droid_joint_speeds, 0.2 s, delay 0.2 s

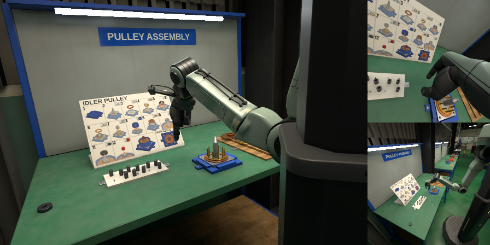R joints -66 7 115 -24 -89 43, 358 450 126, 1 14 -99, 95 31 6, 17, tips 19 30 148, 21 79 150, 8 52 89, -13 48 79. Torso joints 736. Base. Camera -360 150 352, 91 34 -23, 33 -94 -7

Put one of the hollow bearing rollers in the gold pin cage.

[-0.21, 0.27, -0.54, 0.09, 0.26, -0.31, 0.89, 0.000, 0.000, 0.000, 0.002, -0.011, 0.000, 0.000, 0.000, 0.000, 0.000, 0.000, 0.000, 0.000, 0.000, 0.000, 0.00]
